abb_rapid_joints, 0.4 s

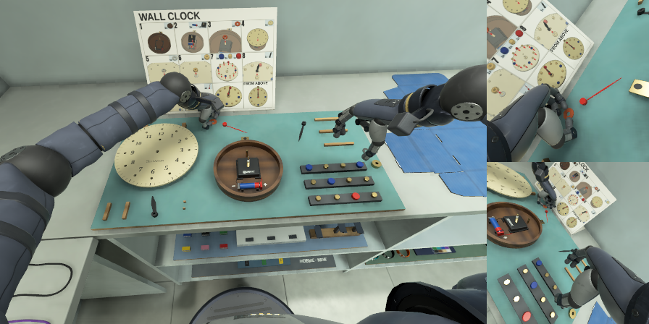R joints 29 88 -24 133 77 -61 27, 423 -302 139, 0 0 -100, 93 36 0, 64, tips 15 7 124, 24 86 126, 6 86 125, -10 40 66, -21 39 60. L joints 70 18 -76 68 58 -54 19, 674 19 7, 0 0 -100, -84 54 0, 9, tips 17 -30 106, 18 -63 107, 6 -44 71, -10 -40 63, -21 -39 57. Torso joints 676. Camera 123 -10 518, 59 -8 -80, -13 -99 0
T_ROB_R: MoveAbsJ [28.6,88.1,-23.7,133.3,76.5,-60.8,26.6], vmax, fine, tool0;
T_ROB_R: g_MoveTo 64.2;
T_ROB_R: Set_thumb [14.6,6.8,124.4];
T_ROB_R: Set_index [24.0,86.3,125.5];
T_ROB_R: Set_middle [6.0,85.8,124.9];
T_ROB_R: Set_ring [-9.8,40.3,66.2];
T_ROB_R: Set_little [-21.4,38.6,59.9];
T_ROB_L: MoveAbsJ [69.8,17.6,-75.9,68.1,58.0,-54.1,18.8], vmax, fine, tool0;
T_ROB_L: g_MoveTo 8.8;
T_ROB_L: Set_thumb [17.4,-29.6,105.9];
T_ROB_L: Set_index [17.8,-63.2,107.1];
T_ROB_L: Set_middle [6.5,-43.6,71.4];
T_ROB_L: Set_ring [-9.7,-40.1,63.4];
T_ROB_L: Set_little [-20.7,-38.9,57.2];
Set_torso [675.5];

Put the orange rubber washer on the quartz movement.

T_ROB_R: MoveAbsJ [28.5,88.4,-23.7,133.3,76.6,-60.6,26.6], vmax, fine, tool0;
T_ROB_R: g_MoveTo 64.4;
T_ROB_R: Set_thumb [14.7,6.2,124.4];
T_ROB_R: Set_index [24.0,86.5,125.5];
T_ROB_R: Set_middle [6.2,85.6,125.1];
T_ROB_R: Set_ring [-9.8,40.4,66.3];
T_ROB_R: Set_little [-21.2,38.6,59.9];
T_ROB_L: MoveAbsJ [73.4,19.0,-76.2,72.3,59.7,-57.8,21.5], vmax, fine, tool0;
T_ROB_L: g_MoveTo 0.0;
T_ROB_L: Set_thumb [18.3,-36.6,103.5];
T_ROB_L: Set_index [18.8,-55.3,105.1];
T_ROB_L: Set_middle [6.5,-43.7,66.6];
T_ROB_L: Set_ring [-9.6,-40.0,58.6];
T_ROB_L: Set_little [-20.6,-39.0,53.7];
